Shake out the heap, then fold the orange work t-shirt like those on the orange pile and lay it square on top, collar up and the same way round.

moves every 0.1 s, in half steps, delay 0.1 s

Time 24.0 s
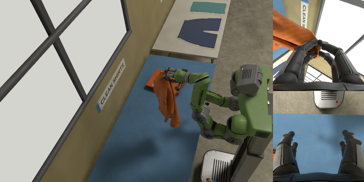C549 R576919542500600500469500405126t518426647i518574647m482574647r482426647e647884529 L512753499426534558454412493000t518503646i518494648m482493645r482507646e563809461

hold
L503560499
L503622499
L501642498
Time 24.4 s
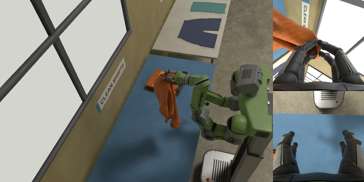C549 R576919542500600500469500405126t518426647i518574647m482574647r482426647e647885529 L512766499426534558454412492000t518503646i518494648m482493645r482507646e562822461

L503594497
L503530497
L505446498
L504384500
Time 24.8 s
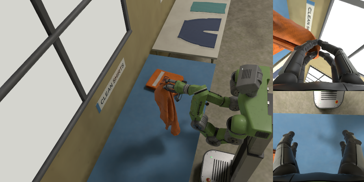C549 R576919542500600500469500405126t518426647i518574647m482574647r482426647e647884529 L512774499426534558454412492000t518503646i518494648m482493645r482506645e563829461

L506356500
L507396499e535398482
L506460496
L503542497e496550500
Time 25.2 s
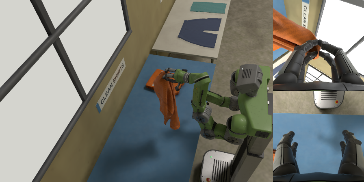C549 R576919542500600500469500405126t518426647i518574647m482574647r482426647e647884529 L512754499426535558453412493000t518503646i518494648m482493645r482506645e567808458

L499608497e468618515
L496642498e472646515
L501604498
L504546500
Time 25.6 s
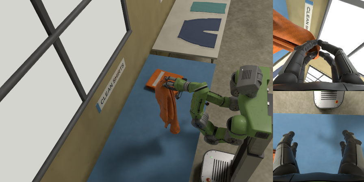C549 R576919542500600500469500405126t518426647i518574647m482574647r482426647e647885529 L511777499426533558454411492000t518503646i518494648m482493645r482506645e563833461

L507464499
L507396499
L507358499
L505384498e539384479
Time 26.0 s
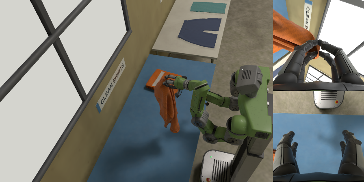C549 R577919542500600500469500405126t518426647i518574647m482574647r482426647e647885529 L512760499426535558453412493000t518503646i518494648m482493645r482506645e563815461

L505444498
L503486497
hold
hold
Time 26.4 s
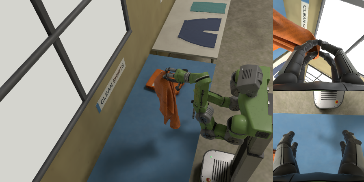C549 R576919542500600500469500405126t518426647i518574647m482574647r482426647e647885529 L512753499426534558453412493000t518503646i518494648m482494645r482506645e568808458

hold
hold
hold
hold
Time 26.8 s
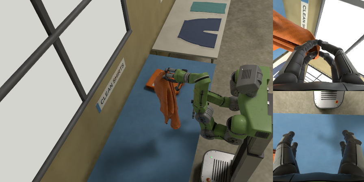C549 R576919542500600500469500405126t518426647i518574647m482574647r482426647e647885529 L512753499426534558454412493000t518503646i518494648m482494645r482505645e568808458

hold
hold
Lr500459466
hold
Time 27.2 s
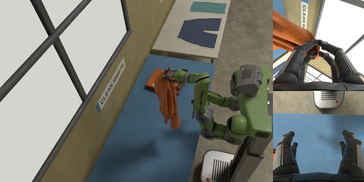C549 R576919542500600500469500405126t518426647i518574647m482574647r482426647e647885529 L512753499426534558454412493000t518503646i518494648m482494645r482505645e568808458

hold
hold
hold
hold
hold
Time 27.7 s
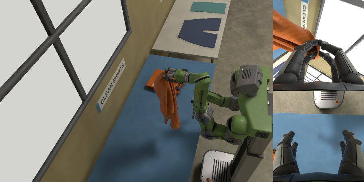C549 R576919542500600500469500405126t518426647i518574647m482574647r482426647e647885529 L512753499426534558454412493000t518503646i518494648m482494645r482505645e568808458

hold
hold
hold
hold
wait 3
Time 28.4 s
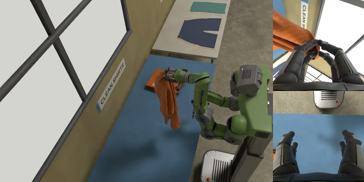C549 R576919542500600500469500405126t518426647i518574647m482574647r482426647e647885529 L512753499426534558454412493000t518503646i518494648m482494645r482505645e568808458

hold
hold
hold
hold
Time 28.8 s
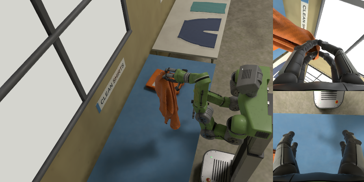C549 R576919542500600500469500405126t518426647i518574647m482574647r482426647e647885529 L512753499426534558454412493000t518503646i518494648m482494645r482505645e568808458

hold
hold
hold
hold
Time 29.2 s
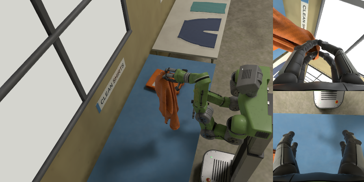C549 R576919542500600500469500405126t518426647i518574647m482574647r482426647e647885529 L512753499426534558454412493000t518503646i518494648m482494645r482505645e568808458

hold
hold
hold
hold
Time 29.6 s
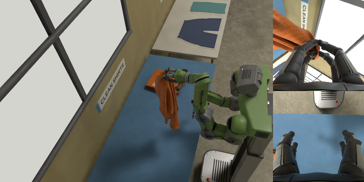C549 R576919542500600500469500405126t518426647i518574647m482574647r482426647e647885529 L512753499426534558454412493000t518503646i518494648m482494645r482505645e568808458

hold
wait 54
R492474492501492513500t500503500i500498500m500498500r500502500
R481448483500484526500t500508503i500488504m500488504r500512504
R478438480500482530500t500502500i500498500m500498500r500502500
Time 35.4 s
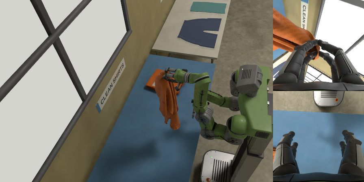C549 R574914540490600500475497403125t518429647i518571647m482571647r482429647e648886529 L512753499426534558454412493000t518503646i518494648m482494645r482505645e568808458

R477440482500482530500t500505499i500495499m500495499r500505499
R477440482500480530500t500506499i500496499m500496499r500504499
R477440482500480530500t500510502i500485503m500485503r500515503
R477442482500480530500t500498499i500501499m500501499r500499499
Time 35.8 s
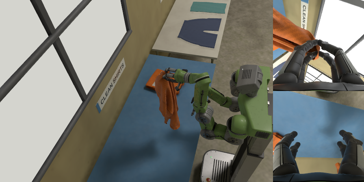C549 R568901536468595498490494401109t518437648i518563648m482563648r482437648e648889529 L512753499426534558454412493000t518503646i518494648m482494645r482505645e568808458

R477442482500482530500t500501499i500498499m500498499r500502499
R477442482499482530500t500506498i500496497m500496497r500504497e488510504
R477440482499480530500t500506500i500496500m500496500r500504500e490506502
R477440482500480532500t500517501i500476501m500476501r500524501
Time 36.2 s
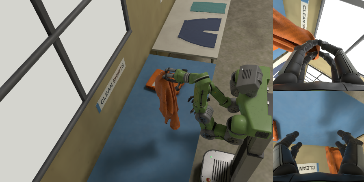C549 R562888532449585491506493400099t518442647i518557647m482557647r482443647e645892529 L512753499426534558454412493000t518503646i518494648m482494645r482505645e568808458

R477440482500482532500t500501500i500499500m500499500r500501500
R476442484500482530500t500504500i500496499m500496499r500504499
R475444483500482530500t500504499i500501498m500501498r500499498
R475442483500480532500t500508500i500495499m500495499r500505499
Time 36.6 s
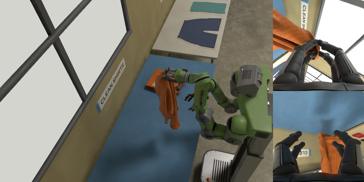C549 R556875529432572483521497402085t518449647i518550647m482550647r482450647e639895530 L512753499426534558454412493000t518503646i518494648m482494645r482505645e568808458

R478444485499482530500t500508500i500496500m500496500r500504500
R489466489499490517500t500503500i500495500m500495500r500505500
R498488495500496506500
hold
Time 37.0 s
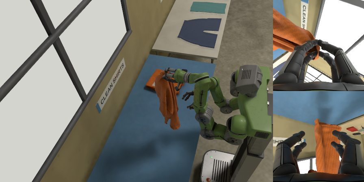C549 R552868526425562477529500404073t518455647i518544647m482544647r482456647e633898532 L512753499426534558454412493000t518503646i518494648m482494645r482505645e568808458

Rt500501500
Rt500503500i500493500m500493500r500507500
Rt500510499i500482498m500482498r500518498
Rt500501500i500498500m500498500r500502500
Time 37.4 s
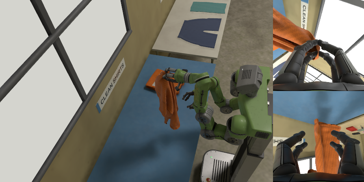C549 R552868526425561477529500404062t518459647i518537646m482537646r482463646e633898532 L512753499426534558454412493000t518503646i518494648m482494645r482505645e568808458

Rt500498500i500506500m500506500r500494500
hold
hold
hold
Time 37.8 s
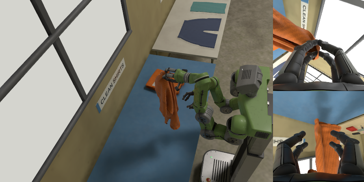C549 R552868526425561477529500404069t518457647i518542646m482542646r482458646e633898532 L512753499426534558454412493000t518503646i518494648m482494645r482505645e568808458

hold
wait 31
R491518496t500501500i500499500m500499500r500501500
R478538491501502498500t500504500i500494500m500494500r500506500
R472548489t500502500i500498500m500498500r500502500
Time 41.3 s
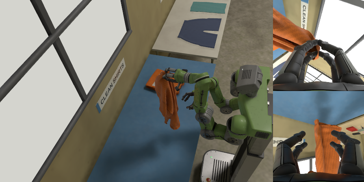C549 R550872526425562477529500404067t518458647i518542646m482542646r482458646e633900532 L512753499426534558454412493000t518503646i518494648m482494645r482505645e568808458

R474548489501502498500t500507499i500491499m500491499r500509499e516518493
R474546489501504498500t500515498i500479497m500479497r500521497
R476546490t500501500i500499500m500499500r500501500
R476546490501502498500t500498501i500504501m500504501r500496501
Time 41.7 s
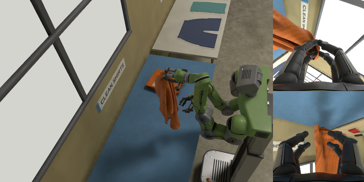C549 R543882524425563479527500404042t518469646i518527645m482527645r482473645e636904530 L512753499426534558454412493000t518503646i518494648m482494645r482505645e568808458

R474544489501502498500t500497501i500507502m500507502r500493502
R469532487t500499500i500504500m500504500r500496500
R466518488i500501500m500501500r500499500
R463512489
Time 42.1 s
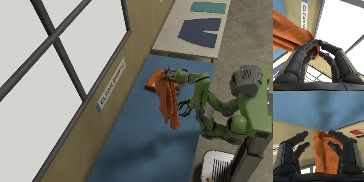C549 R536890521426564480526500403055t518464647i518536647m482536647r482464646e634906530 L512753499426534558454412493000t518503646i518494648m482494645r482505645e568808458

R463510489
R464510487
R466510488t500501500i500498500m500498500r500502500
R466512488i500499500m500499500r500501500
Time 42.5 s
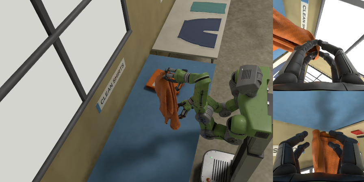C549 R528892519426564480526500403056t518464646i518536647m482536647r482464647e629906530 L512753499426534558454412493000t518503646i518494648m482494645r482505645e568808458

R468510489
R481504494
R494500498
hold
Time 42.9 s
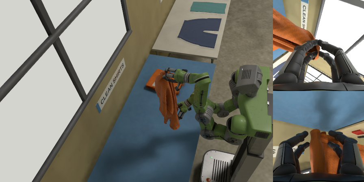C549 R523894518426564480526500403054t518465647i518535647m482535647r482465647e626906529 L512753499426534558454412493000t518503646i518494648m482494645r482505645e568808458

hold
hold
hold
hold
